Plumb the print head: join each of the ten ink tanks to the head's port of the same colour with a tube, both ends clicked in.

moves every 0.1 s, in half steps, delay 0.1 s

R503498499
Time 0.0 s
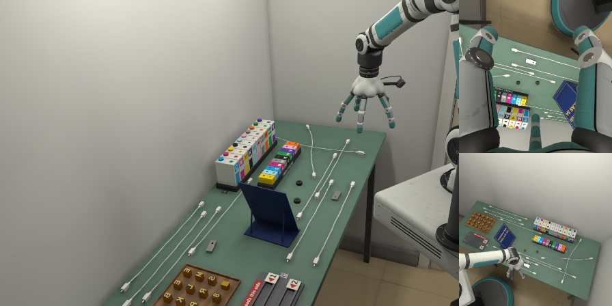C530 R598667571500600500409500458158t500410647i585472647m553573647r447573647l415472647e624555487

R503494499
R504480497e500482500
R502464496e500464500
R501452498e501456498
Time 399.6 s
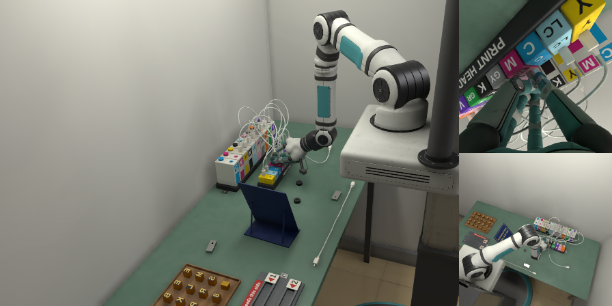C530 R524731630426554539454416529000t500501640i511495652m510506647r492508647l488497652e574596597

R538468482t500490506i500503493m498503500r501502500l501500493
R552460473t500491505i503502494m500506502r498505501l497500495
R535474481t500488503i505500497m503507500r495507500l495499497
Rt500486502i507498499m505509500r494508500l492498499
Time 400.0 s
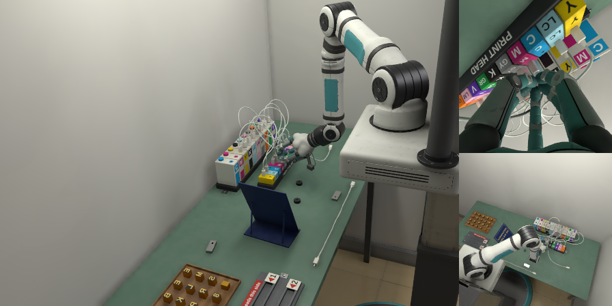C530 R532725626426554540454416529008t500490646i514496646m508510647r492511646l486496646e579590596

R499500498l493498501
Ri504498501
Ri502499501
hold
R501494497500498500500
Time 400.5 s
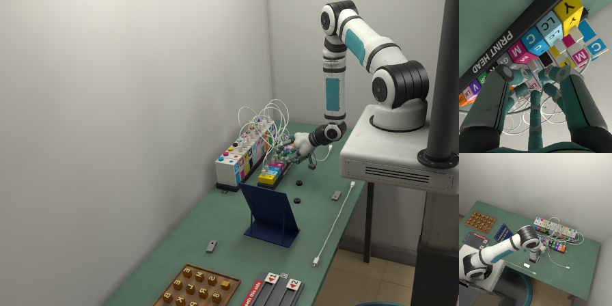C530 R532725626426554540454416529027t500478647i520493646m513518646r487517647l479494646e580589596

R502470499503494496500
R504446500506488493500
R504434500507480488500
R504434500510476484500
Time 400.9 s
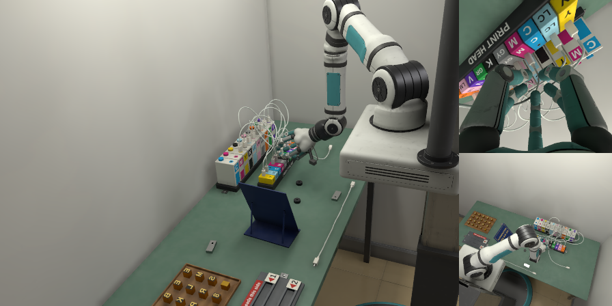C530 R533719626426556537450417525028t500478647i521493647m513518646r487518647l479494646e582582594

R503438501512474483500
R502444499512474483500
R503448501514476482500
R503450501516476482500
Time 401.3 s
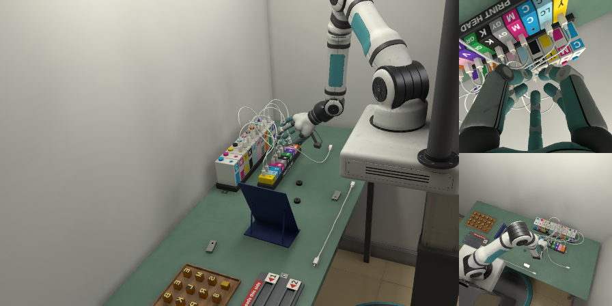C530 R533706626427562528437423507028t500478647i521493647m513518646r487518647l479494646e585567586

R503454501516476483500
R504456500516478483500
R504458500516478482500
R504458500516478482500
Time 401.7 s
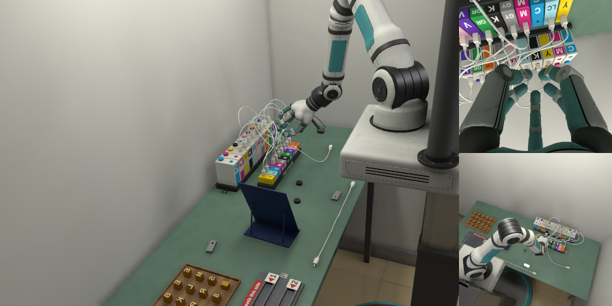C530 R534696627431569523427433486028t500478647i521493647m513518646r487518647l479494646e586557577

R507460501517480481500
R510462502519480480500
R514464502519482480500
R518464505517482479500
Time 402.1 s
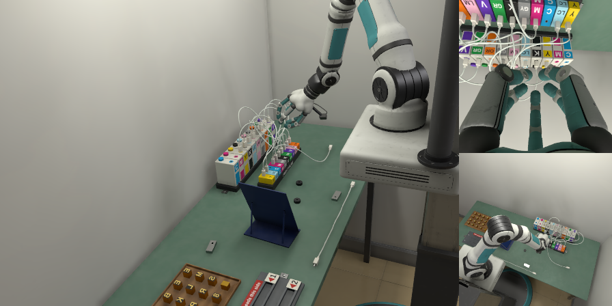C530 R535687627439576523422448465028t500478647i521493647m513518646r487518647l479494646e587549568

R520468506518482478500
R523472507518484478500
R528476507518486478500
R530478508518486478500
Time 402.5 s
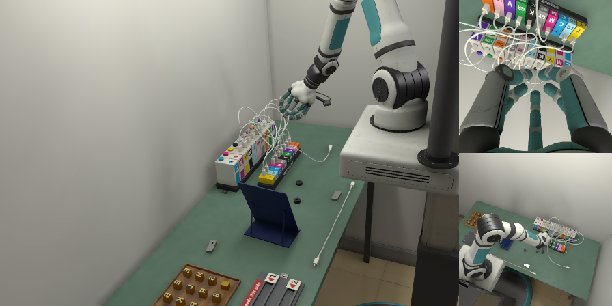C530 R540680629449582526421467449028t500478647i521493647m513518646r487518647l479494646e589543560

R533484509517484476500
R534488510517486474500
R539494512517488474500
R544496512516490473500
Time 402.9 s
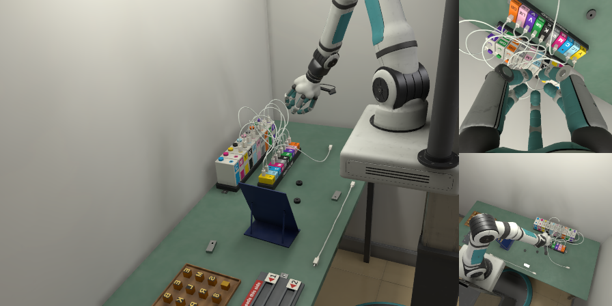C530 R547677631459586532423486438028t500478647i521493647m513518646r487518647l479494646e590540555

R550502516516496473500
R555508518518500472500
R562524519514504469500
R562538519513508467500
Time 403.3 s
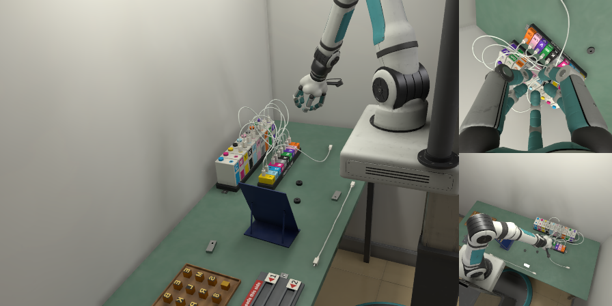C530 R559678636478588542427513433028t500478647i521493647m513518646r487518647l479494646e591539553

R552548517511504468500
R539552512510496469500
R527552509509490472500
R518548505507484472500
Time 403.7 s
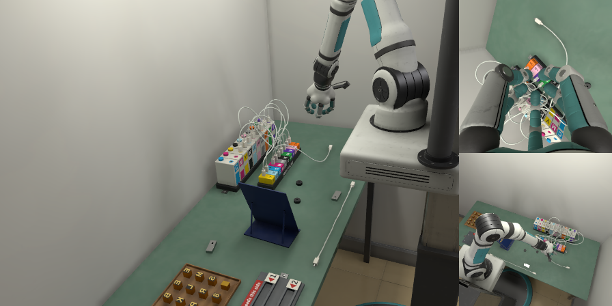C530 R571687640499587550432536436028t500478647i521493647m513518646r487518647l479494646e587544561

R512544503506480475500
R512544501505478478500
R512546501505478478500
R512548503505476478500
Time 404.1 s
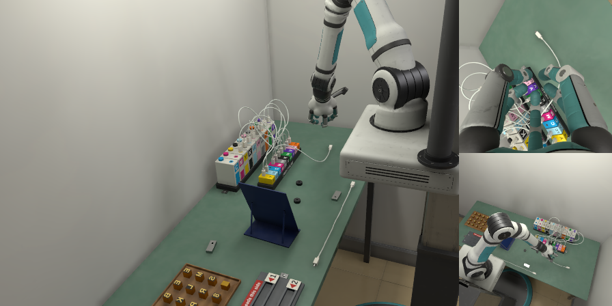C530 R574698641508584554450551429028t500478647i521493647m513518646r487518647l479494646e583552570

R512550503506476480500
R513554505507476481500
R512562507507474481500
R513568509506476484500
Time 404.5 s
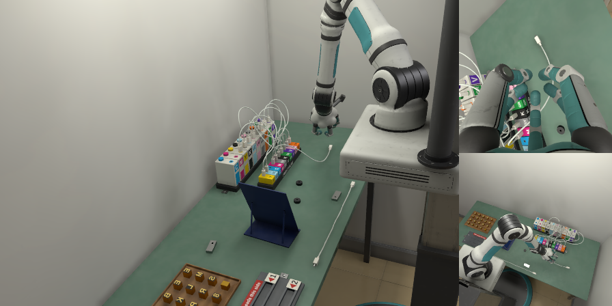C530 R576708642511580559470559425028t500478647i521493647m513518646r487518647l479494646e579562579

R511566510504484489500
R510556511
R505532506502498499500
hold
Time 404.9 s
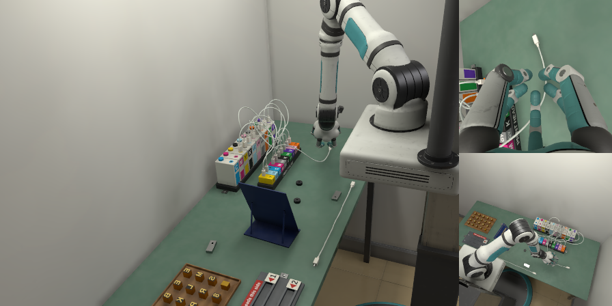C530 R579724645510577563488563424028t500478647i521493647m513518646r487518647l479494646e578575589

hold
hold
hold
hold
R507484519500506500500
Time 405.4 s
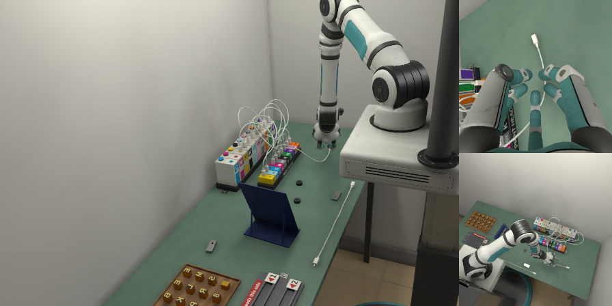C530 R579725646510577563488564424028t500478647i521493647m513518646r487518647l479494646e578577590

R514472538502514499500
R517484550501522502500
R518508551499528503500
R517532545498520501500
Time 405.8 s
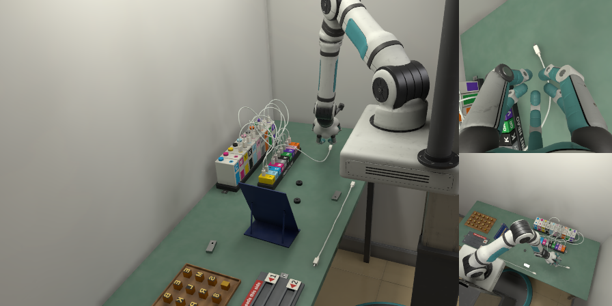C530 R581722653516577562481564426028t500478647i521493647m513518646r487518647l479494646e579576590

R513544532500508500500
R507528514
hold
R500498496500500500500
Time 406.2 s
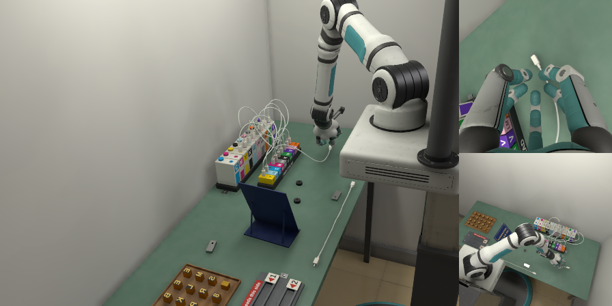C530 R584730661521577560473564428028t500478647i521493647m513518646r487518647l479494646e579584594

hold
R501498497
R503500501
R508516516
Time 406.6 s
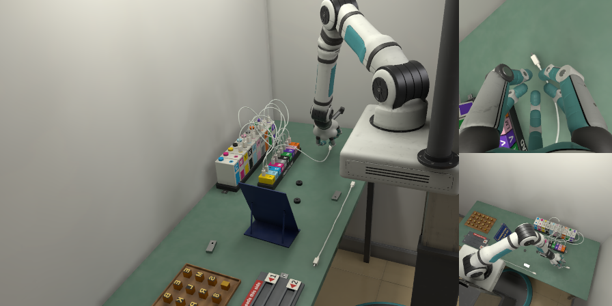C530 R584730661522577560473564428028t500478647i521493647m513518646r487518647l479494646e579584594

R514532533
R517538541
R516540539
R518540538
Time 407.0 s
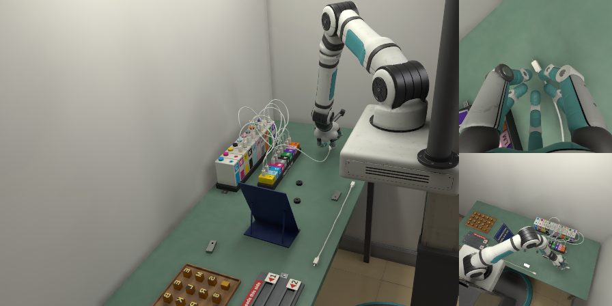C530 R586735666522577560473564428028t500478647i521493647m513518646r487518647l479494646e581591597

R517538536
R511538523
R504538509
R501532502
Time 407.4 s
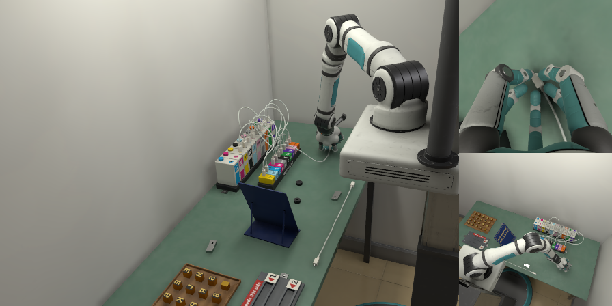C530 R590746675522577560473563427028t500478647i521493647m513518646r487518647l479494646e584602601

R501528497r499504502
R502526499m501508504r498509504
R503524501t500502500i498501500m500509505r499509505l501500500
Rt500505500i495502500m498507505r501506505l505501500
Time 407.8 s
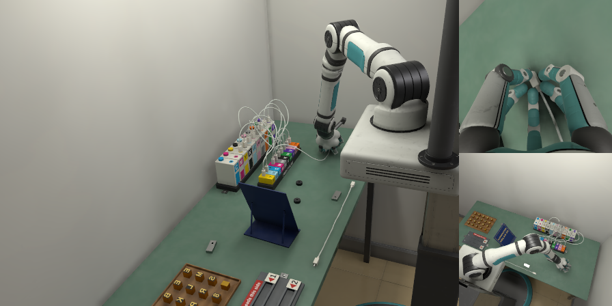C530 R589749675521577560473563427017t500478647i521493647m512508642r489508642l479494646e584606602

Rt500505500m498506505r501506505
Rt500505500i495502500m500510505r500508505l505501500
Rt500500499i494502500r498511505l505502500
Rt500500499i494503499l505502499
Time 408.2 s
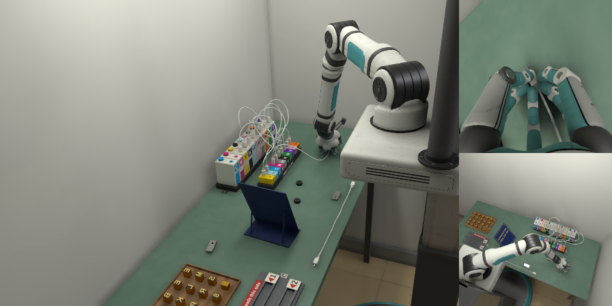C530 R589749675521577560473563427010t500482647i517494647m510504642r491505642l483494647e584606602

R504520500i493503498l506503499
Ri492504498l507503499
Ri492504498
Ri492504498l508504498
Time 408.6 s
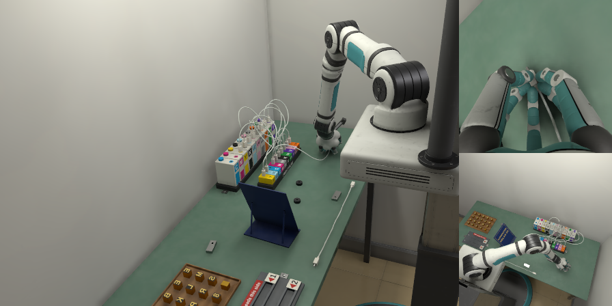C530 R589749675521577560473563427011t500482646i514494649m510505642r491505642l485494648e584606602

Ri495504497m500509504r500509504l505503497
Rt500506498i488506493m496503501r504503501l512506493
Rt500511494i481508487m492497496r508497496l519508487
Rt500513492i477510483m490494493r510494493l523510484
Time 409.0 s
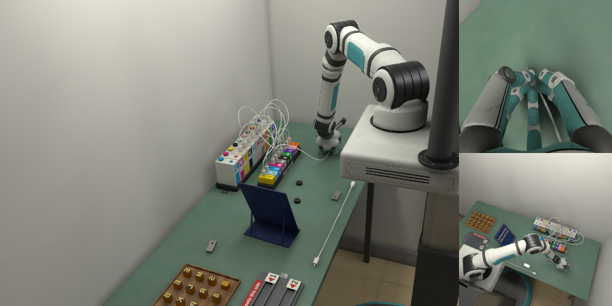C530 R589749675521577560473563427009t500484646i512493649m509505642r491505642l487494648e584606602

R503518501t500513493i476510484m489494493r511493493
R503506501i477510484
R503492501t500510495i478510485m490494494r510494494l521509485
R502468499
R501444497m490492493r511492493l523508485
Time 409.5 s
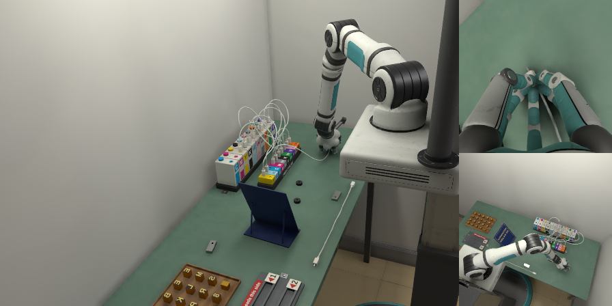C530 R590748675521578559473563427006t500489643i512495648m508506643r491506643l488496648e584605602

R501434497
R501438497
R501462497t500506497i477508484m490491492r510491492
hold
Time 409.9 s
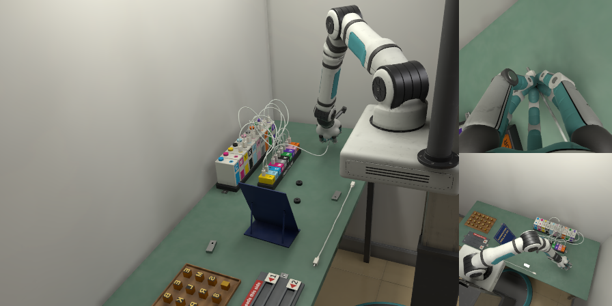C530 R590736675521577560473564428005t500490642i512496648m509507643r491507643l488496648e585594599

R501498497
hold
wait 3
R500498496
hold
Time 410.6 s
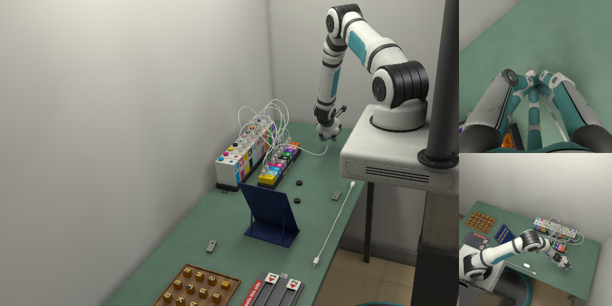C530 R590735675522577560473564427005t500491642i512496648m509507643r491507643l488496648e585592599

hold
hold
R498470496
R496444495501504502500
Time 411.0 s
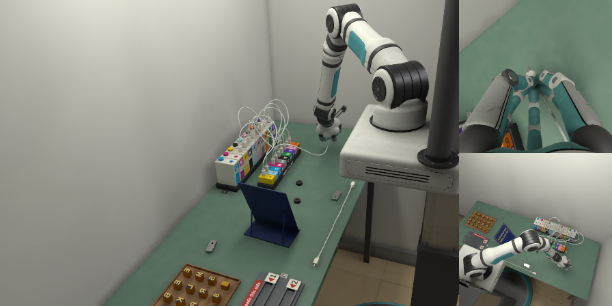C530 R590734675522577560473563427005t500491642i512496648m509507643r491507643l488496648e585592599

R492436493501514511500
R491440491500522518500
R492442493501524520500
R492444493501524520500
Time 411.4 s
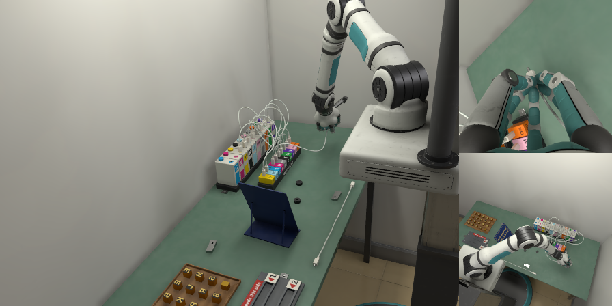C530 R588722674521579558462561431005t500491642i512496648m509507643r491507643l488496648e585581594

R492446493501526521500
R492450493501526521500
R492452493501524521500
R489452492501522521500
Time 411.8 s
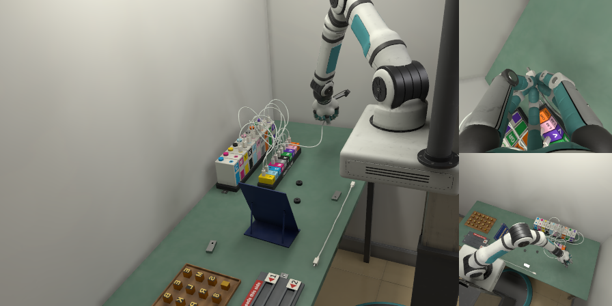C530 R585709673519582555438553442005t500491642i512496648m509507643r491507643l488496648e585571589

R489454490501522521500
R486456489502522523500
R480456485501522526500
R475456481499520527500
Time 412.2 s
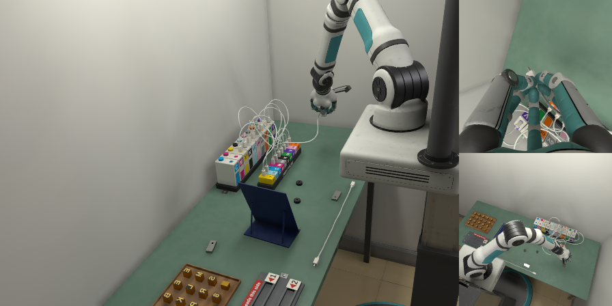C530 R582700671514584553420541455005t500491642i512496648m509507643r491507643l488496648e587563583

R468456475499516527500
R459456471499514527500
R445456464499508529500
R436460458497500530500
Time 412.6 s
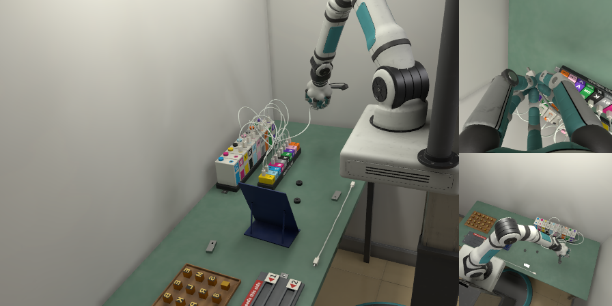C530 R573690665502586552409523466005t500491642i512496648m509507643r491507643l488496648e587555576

R431470453495494531500
R427478453494490534500
R423484450492492535500
R424488448492498535500
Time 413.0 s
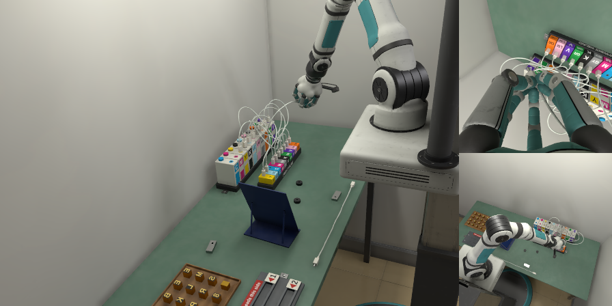C530 R556684656479585548408499462005t500491642i512496648m509507643r491507643l488496648e587549568

R431494453491506533500
R441496460489512532500
R451498466488516530500
R457500470489518528500
